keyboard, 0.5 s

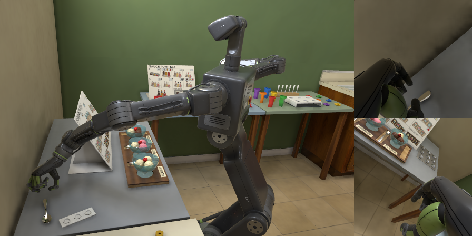R 221 487 1602, 0 100 0, -98 0 -20, 29, tips 15 16 125, 15 77 126, 6 43 74, -10 40 66, -22 39 59. L -452 684 835, 11 92 -39, 88 9 47, 15, tips 17 -25 107, 17 -67 108, 7 -44 74, -10 -40 66, -21 -39 60. Base. Camera 722, 3 38 93, 100 -8 0

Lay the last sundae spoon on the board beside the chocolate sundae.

R> x1 L> d6 f40 s17 x2 thumb 1 0 -1 index 1 0 0
